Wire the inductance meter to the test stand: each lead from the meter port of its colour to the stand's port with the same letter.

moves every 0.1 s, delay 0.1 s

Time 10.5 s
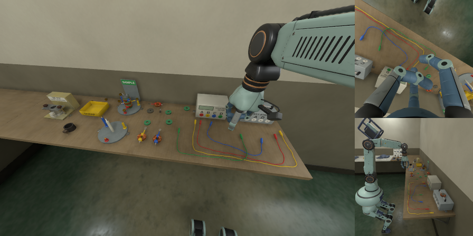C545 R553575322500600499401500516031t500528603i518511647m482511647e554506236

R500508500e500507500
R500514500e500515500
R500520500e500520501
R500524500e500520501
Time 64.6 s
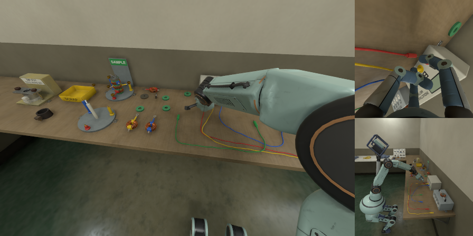C545 R539600378518577562518436575031t500529603i518510647m482510646e547518262

R505514504501501502500
R504517504
R502516502500500501500
R501513500
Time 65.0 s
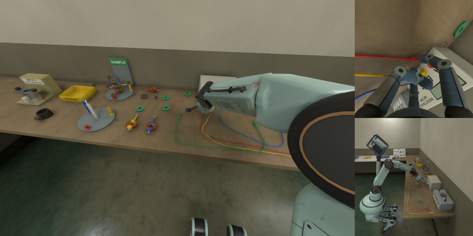C545 R541606379517577562520436574031t500529603i518510647m482510646e547519265

R500509500
R500505500
hold
hold
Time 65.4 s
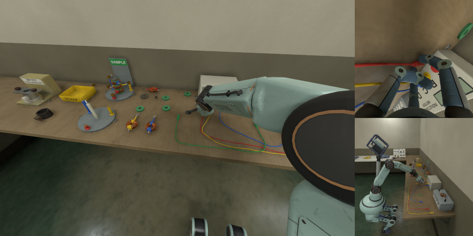C545 R541609379517577562520436574031t500529603i518510647m482510646e547520266

hold
Ri491495498m509495498
Ri487493493m513493493
Ri497498499m513493493
Ri491495498m513493492
Ri487493492m513494492
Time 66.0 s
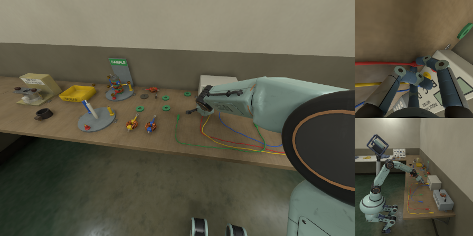C545 R541608379517577562520436574021t500529603i513507645m489505643e547520266

Ri486493492m514496492
Rm515498492
Ri489496494
Rt500499497
